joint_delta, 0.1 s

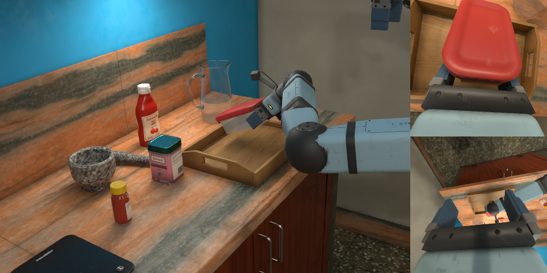R joints 107 12 -67 99 -68 112 -85, 432 12 418, 0 0 -100, 0 100 0, 94. L joints 81 20 -86 85 40 -72 -109, 760 57 120, 71 -1 -70, -1 -100 0, 78. Torso joints 205. Camera 127 1176 647, 55 -73 -41, -81 -58 -6

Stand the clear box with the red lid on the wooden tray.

L494501497500493505504484
